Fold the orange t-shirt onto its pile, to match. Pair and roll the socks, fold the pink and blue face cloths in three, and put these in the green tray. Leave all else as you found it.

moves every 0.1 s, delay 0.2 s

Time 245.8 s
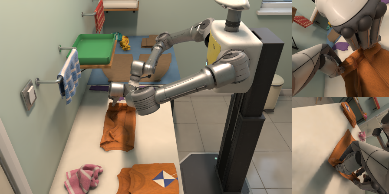C535 R481731567473595513499513401000t517540634i518559634m507549567r489547560e537668659 L453730566472596510500510401000t517457632i519439634m507452568r489453561e504652463

Rt501516494 L502498498t500488495
Rt501516494 Lt500488495
Rt501516494 Lt500488495
Rt501516494 Lt500488496
R501498497t501516494 L501499497t500488496
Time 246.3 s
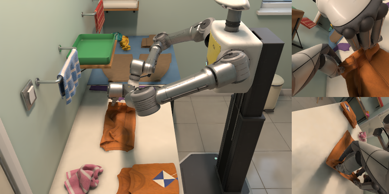C535 R481728563473595516499516401000t517540634i519559634m507549567r489547560e534667656 L454727563474596513500514401000t517457632i519439634m507452568r489453561e504650459

R500493489502500499500t501516494 L501494490502500500500t500487495
R500488480504500499500t501516494 L501489481503501500500t500487495
R501486474505499499500t501516494 L501486475504501499500t500488495
R501485473505499499500t501516494 L501486475505501499500t500488495
R501485475504500499500t501516494 L502486476505500499500t500488495e501479482
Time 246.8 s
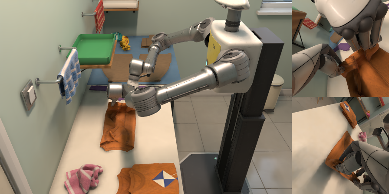C535 R481725560474595518499519402000t517540634i519559634m507549567r489547560e530666653 L453725559474595515500515401000t517457632i519439634m507452568r489453561e504648455

R501486475504500499500t501516494 L502487476504500499500t500488496e501478484
R501490474504500499500t501516494 L501490475503501499500t500488496e503484484
R501493472504500499500t501516494 L502494473503501498500t500488496e507496481
R500495472503500499500t501516494 L502494473503500498500t500488495
R501495472503500499500t501516494 L502495473503500499500t500488495i501514495
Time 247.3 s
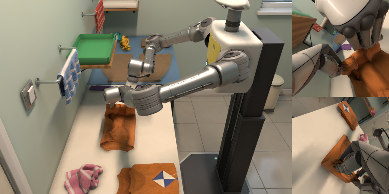C535 R481719546476594526500527404000t517540634i519559634m507549567r489547560e520664640 L453719546475594523499523403000t517457632i519439634m507452568r489453561e506638444

R501495472504500500500t501516494 L502495473503501499500t500488495
R501496472504501500500t501516494 L501496473503501499500t501487495
R501499472503501499500t501516494 L501499472503500499500t501487495
R501501472503500499500t501516494 L501502472502500499500t501486495
R501503473503500500500t501516494 L500503473502500499500t501486495e514516486
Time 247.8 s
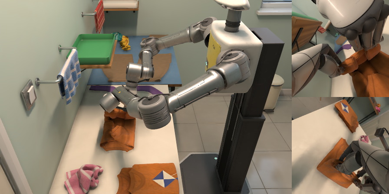C535 R481717532478592532500533406000t517540634i519559634m507549567r489547560e512663623 L453717532477593529499529404000t517458633i518440634m508452568r489453561e513643431

R501503473503500500500t501516494 L500503473503500499500t501486495e513516488
R501503473503500499500t501516494 L500503473503501499500t501486495e513516489
R501503473503500499500t501516494 L500504473503501499500t501486495e512515491
R501506477503500500500t501516494 L501506478503500499500t501486495
R501508481503500500500t501516494 L501509481502500499500t501486495
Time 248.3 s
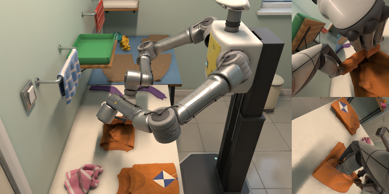C535 R481718517480590538500539408000t517540634i519559634m507549567r489547560e508662606 L452718517479592533499534406000t517458633i518439634m508452568r489453561e521650422

R501509483502501500500t501516494 L500510483502500499500t501486495
R500510483502501500500t501516494 L500510484502500499500t501486495
R501510483503500500500t501516494 L500510483502500499500t501486495
R501510483503500500500t501516494 L501511483502500499500t501486495
R501513484502500500500t501516494 L501513484502500499500t501486495
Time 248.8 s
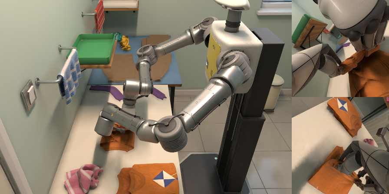C535 R480723506482588543500544410000t517540634i519559634m507549567r489547560e508663591 L452723506481590538499539408000t517457633i517439634m508452568r489453561e527657419

R501516485502500500500t501517494 L501516486502501499500t501486495i503514495
R501518486502500500500t501517494 L500519487502501499500t501486495
R501517487502500500500t501517494 L500517487502500500500t501486495e501514508
R501510492501500500500t501517494 L501511492t501486495i502515494e499509506
R502503498t501517494 Lt501486495e498503504
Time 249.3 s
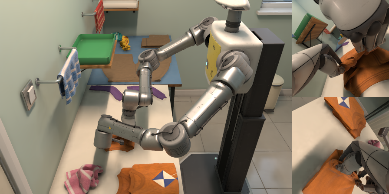C535 R480731497483586548500549413000t517540634i519559634m507549567r489547560e510665579 L452731498483589542499543409000t517457633i519439634m507452568r489453561e530665419

Rt501517494 L501499501500500500500t501486495
R501499502t501517494 Lt501486495
Rt501517494 Lt501486495
Rt501517494 Lt501486494
Rt501517494 Lt501486494
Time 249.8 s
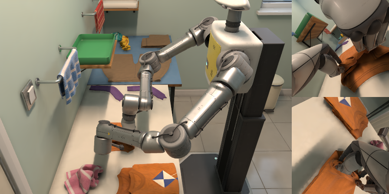C535 R480734495483585549500550413000t517540634i519559634m507549567r489547560e511665575 L451734496483588543499544410000t517457633i519439635m507452568r489453561e531667420

Rt501517494 L501499502t501486494
R501499503t502517494 L500499503t501486495
Rt502517494 Lt501486495
Rt502517493 L501498501t501486495
Rt502517493 Lt501486495
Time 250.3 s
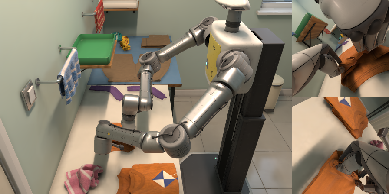C535 R480734495483585549500550413000t517540634i519559634m507549567r489547560e511665575 L451734496483588543499544410000t517457633i519439635m507452568r489453561e531667420

Rt502517494 Lt501486495
Rt501517494 L501499501t501486495
R501500498t501517494 L501501500t501486494
R501504493t502517494 L501504497t501486494
R502506489t502517494 L502506494t501486494
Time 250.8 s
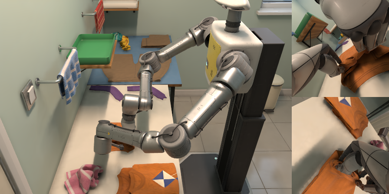C535 R480734496483585549500550413000t517540634i519559634m507549567r489547560e511665576 L451734496483588543499544410000t517457633i519439635m507452568r489453561e531667420

R502507488501501500500t502517494e504497481 L502506493t501486495
R501505490t501515494i501487495m500500501r500499501e501491482 L501505495t501488496i501514495m499500501
R501502494t500506497i500496498m500499505r500498504e500491490 L501502497t500497499i500505498m499501505r500502504
R501500498497500500500t500498500i499504501m500499509r500499506e499496501 L501499499498500500500t499505500i499497500m500501509r500503507
R501498500492500500500t498492500i498511501m500499510r500497508e497502513 L501498500494500500500t498512501i498490501m500501510r500501506
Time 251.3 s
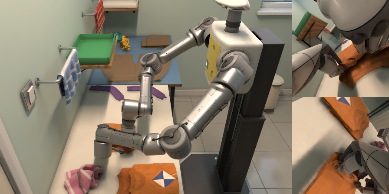C535 R480738490483585550499551414000t517540634i518559634m507549568r489546561e513664568 L451738493483588543499544410000t517457633i518439635m507452568r489454561e531669421

R501497501489500500500t499495501i498508501r500498507 L501497500491500500500t498508501i498494501r500501506
R501497501488500500500t499493501i499508501m500499504 L501497500490500500500t499507501i499494501r500501505
R501497497486500500500t500498500i500502500m500500502 L501497496489500500500m500500502
R501498491485500500500t499495500i500504500 L502498489488500500500t499505500i500495500e492479496
R501500488485500500500t499495500i499505500 L501498483487500500500t499505500i499495500
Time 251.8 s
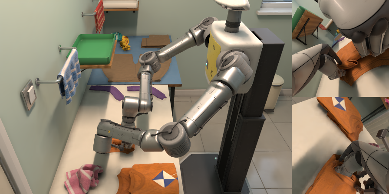C535 R480737489483592536499537407009t516532635i517569636m507547580r489543571e511665575 L451737492483593532499532405010t515468634i516431636m507453579r489457571e530664419

R502500485486500500500t499495500 L501498481488500500500
R502497487488501501500t500499500i500502500 L502496481491500500500t500501500i500499500
R503492491491503501500t500497500i500503500 L503491483493500500500t499502500i500497500
R506487500492505500500t500498500i500502500 L504486485495498500500i500498500
R510481509493507499500t500497500i500503500 L505481488497496499500t500503500i500497500
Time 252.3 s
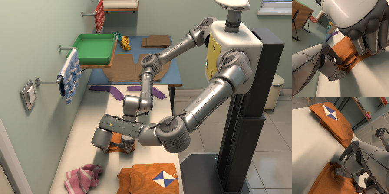C535 R480737481483598513498513401017t515527634i516574635m507547580r489543571e513672581 L451737481483598513499513401017t515473634i516426636m507453580r489457571e528654416

R513479515493509498500 L505479490498495498500
R512478517494510498500t500498500i500502500 L505478490497495497500t500502500i500498500e501481493
R510484514495508499500 L504483492498496498500e500484495
L502491497499498499500
R502499502
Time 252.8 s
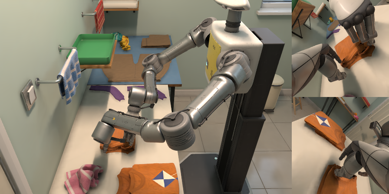C535 R485727485486599503484501401022t514524634i517577636m507547580r489543571e515677593 L453727474485599506507507400022t514476634i516423636m507453580r489457571e530645410

hold
hold
hold
hold
R502499501 L502498502
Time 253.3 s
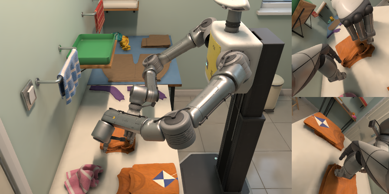C535 R486726486486599503482500402023t514524634i517578636m507547580r489543571e516679595 L453726474485599506508507401022t514476634i516422636m507453580r489457571e531642409

hold
hold
hold
R503498511500502499500t500499500i500501500 L505500488500500499500t500502500i500499500
R504497521500505498500 L509501474499501498500t500501500
R505496526499506497500i500501500 L511502467499502498500t500503500i500498500
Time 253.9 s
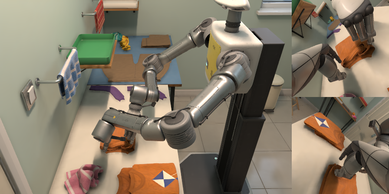C535 R486726486486599503482500402023t514524634i517578636m507547580r489543571e516679595 L454726474485599506508507401022t514476634i516422636m507453580r489457571e531642409

R505496524499506497500t500499500i500501500 L511502469499502497500t500501500i500499500
R504496524500506498500t500499500 L511502468499502497500t500503500i500497500
R504496525500506498500t500499500i500501500 L511501468498502498500t500501500i500499500e505498495
R505497525499506497500t500499500 L511503468498502497500t500503500i500497500
R505497525499506497500t500499500 L510502470
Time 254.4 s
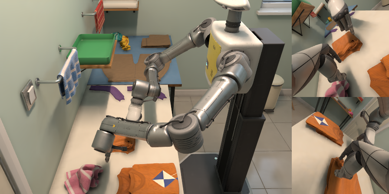C535 R488725498490600503472500404025t514523634i517579636m507547580r489543571e519682606 L458728458490599505505505400026t514479634i516420636m507453580r489457571e537643404

R503498528499508498500 L509504474499501497500
R503498531499510498500 L507505478498502496500
R503499532499512497500 L506507482498502496500
R502499532499512497500 L506507483498502497500
R502500532499512497500e512503524 L507507482498502497500
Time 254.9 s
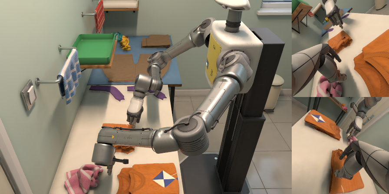C535 R490724512495600502459499409026t514522634i517580636m507547580r489543571e524685619 L463730443495600503502503400030t513481634i516417636m507453580r489457571e540642401

R502500532499512497500 L506507482498501497500
R502501529500512498500 L504511489
R501502526500511499500 L503516496e494509507
R501502524500511500500 L503518500
R501502523501511500500 L503516500
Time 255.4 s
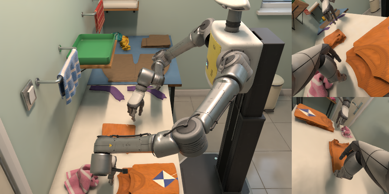C535 R491724528500600500440500420026t514522634i517580636m507547580r489543571e532688632 L466735434500600501500501400030t513481634i516417636m507453580r489457571e539645402

R501501515501507500500 L503510500
hold
hold
L501499501
hold
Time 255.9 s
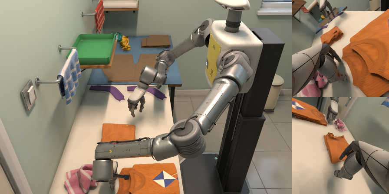C535 R491725536501600500429501430026t514522634i517580636m507547580r489543571e538690637 L466742433500600500500500400030t513481634i516417636m507453580r489457571e538649404

hold
hold
R500499500
hold
Li500501499
hold
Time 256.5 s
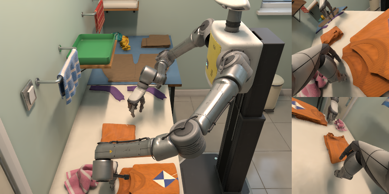C535 R491725536501600500429501429026t514522634i517580636m507547580r489543571e538690636 L466742433500600500500500400030t513481634i516417636m507453580r489457571e538649404

hold
L502499500
L503499498500501500500i500499501
L505499497
L505499497
L506499498
L507499500i500501500
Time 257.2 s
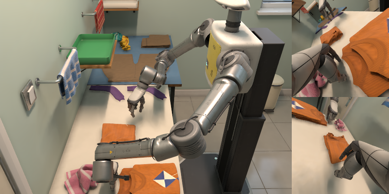C535 R491725536501600500429501429026t514522634i517580636m507547580r489543571e537690636 L467742432500600500499500400031t513482634i516416636m507453580r489457571e539649404

L507499500
L507499500
L507499501i501501500
L507499501
L507499501i501501500
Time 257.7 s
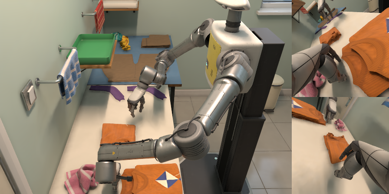C535 R491725536501600500429501429026t514522634i517580636m507547580r489543571e538690636 L470742431500600500499500400031t513482634i516416636m507453580r489457571e541648402

L508499501
L508499501
L507499501
L507499501
L507498501
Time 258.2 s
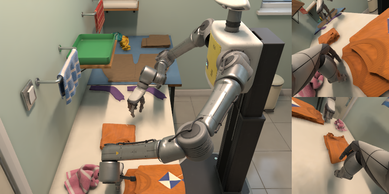C535 R491725536501600500429501429026t514522634i517580636m507547580r489543571e537690636 L473743432500600500499500400030t513482634i517417636m507453580r489457571e544647400

L507498501
L507499501i500501499
L507499501
L507499501
L507499500
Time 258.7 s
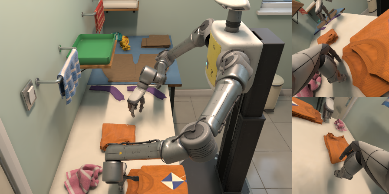C535 R491725536501600500429501429026t514522634i517580636m507547580r489543571e537690636 L476742432500600500499500400030t513482634i517418635m507453580r489457571e546646398

L506498500e498497500
L504498501i499500501
Li499499501
R501500501
hold
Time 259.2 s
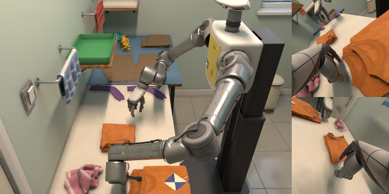C535 R491725536501600500429501429026t514522634i517580636m507547580r489543571e538690636 L479742431500600500499500400030t513482634i516418635m507453580r489457571e547645397

Li501500500
hold
L501499500
L500499500
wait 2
L495492501499500500500
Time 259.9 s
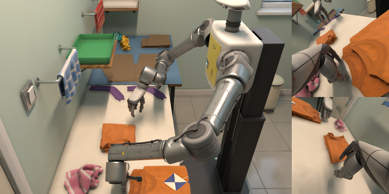C535 R491725536501600500429501429026t514522634i517580636m507547580r489543571e538690636 L479743431500600500499500400030t513482634i516417636m507453580r489457571e547645397

L492483502
L499471502
L513464502
L528471501
L538484500
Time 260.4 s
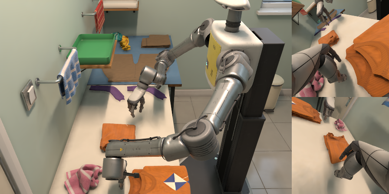C535 R491725536501600500429501429026t514522634i517580636m507547580r489543571e538690636 L477737432500600499499499400030t513482634i517417636m507453580r489457571e547642396

L543493500e525481487
L542494501
L543496501
L545498501t500501500i500499500
L546499500
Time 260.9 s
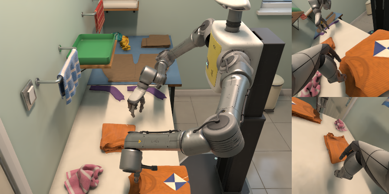C535 R491725536501600500429501429026t514522634i517580636m507547580r489543571e538690636 L495728431500600499499499400030t513482634i517417636m507453580r489457571e562629388

L546499500
L546499501t500501500
L546499501t500501500i500499500
L546499501
L546499501t500501500i500499500
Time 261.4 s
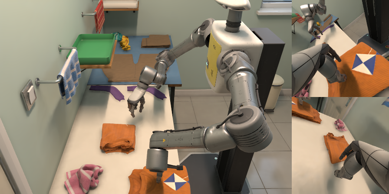C535 R491725536501600500429501429026t514522634i517580636m507547580r489543571e538690636 L519728431500600499499499400032t513482634i517416636m507453580r489457571e576619384

L545499500t500501500i500499500
L544499500
L538502501
L531506501
L527508501
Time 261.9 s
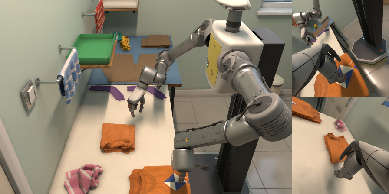C535 R491725536501600500429501429026t514522634i517580636m507547580r489543571e538690636 L542728431500600499499499400033t513484634i516415636m507453580r489457571e588609384

L526510501
L519518500
L511525501
L505519501
hold
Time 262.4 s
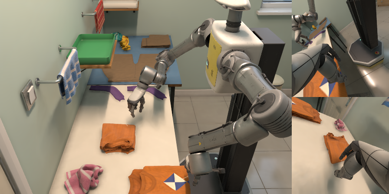C535 R491725536501600500429501429026t514522634i517580636m507547580r489543571e538690636 L556733431500600500499500400034t513484634i516415636m507453580r489457571e591608384

hold
hold
L500499501
L497499500
L495499500
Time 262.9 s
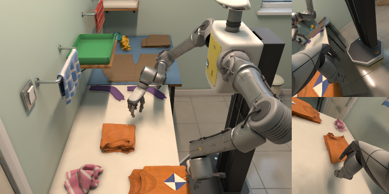C535 R491725536501600500429501429026t514522634i517580636m507547580r489543571e538690636 L557738431500600500499500400034t513484634i516415636m507453580r489457571e590612383

L494499501
L495499501
L495499501e495500500
L495499501
L495499501
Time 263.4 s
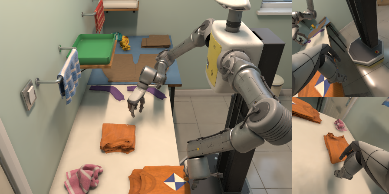C535 R491725536501600500429501429026t514522634i517580636m507547580r489543571e538690636 L554738431500600500499500400034t513484634i516415636m507453580r489457571e589613383

L496499501
L495499501
L495499501
L495499501
L495499501
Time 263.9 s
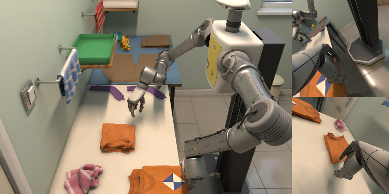C535 R491725536501600500429501429026t514522634i517580636m507547580r489543571e538690636 L551738431500600500499500400034t513484634i516415636m507453580r489457571e587614383

L495499501
L495499501
L495499501
L495499501
L494499501
